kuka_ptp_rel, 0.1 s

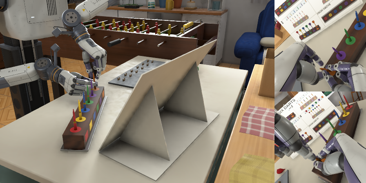R joints -12 21 -47 123 -56 -45 142, 419 -5 73, 62 74 -28, 76 -64 0, 0, tips 15 35 125, 16 52 126, 7 44 66, -10 42 59, -22 41 54. L joints 102 10 -118 124 54 -84 131, 419 -1 109, 0 -1 -100, -99 -16 0, 4, tips 15 -33 125, 15 -61 126, 7 -43 74, -10 -40 66, -22 -39 59. Torso joints 656. Base. Camera 1149 -628 448, -58 71 -40, 77 63 0

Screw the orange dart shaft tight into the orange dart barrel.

R: PTP_REL {A1 0.08, A2 -0.09, A3 -0.06, A4 -0.03, A5 0.06, A6 -0.09, A7 -0.15}
R: GRIP(0.5)
R: SET_thumb({thumb_x 0.0, thumb_y 1.0, thumb_z -1.0})
R: SET_index({index_x 0.8, index_y -1.0, index_z -1.0})
L: PTP_REL {A1 -2.11, A2 -1.90, A3 2.25, A4 -4.47, A5 5.98, A6 -5.33, A7 7.32}
L: GRIP(4.3)
